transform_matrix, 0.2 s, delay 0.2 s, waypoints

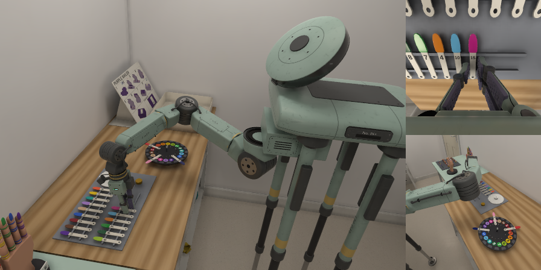R 693 117 30, -14 0 -99, -2 -100 0, 17. Base. Camera 358 928 853, 7 -86 -50, -99 -12 7
matrix: 0.990 -0.023 -0.136 0.693 -0.023 -1.000 0.000 0.117 -0.136 0.003 -0.991 0.030; gripper: 0.017
base: 0.000 0.000 0.000

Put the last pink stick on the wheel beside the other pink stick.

matrix: 0.990 -0.029 -0.134 0.693 -0.029 -1.000 0.004 0.117 -0.134 0.000 -0.991 0.030; gripper: 0.009
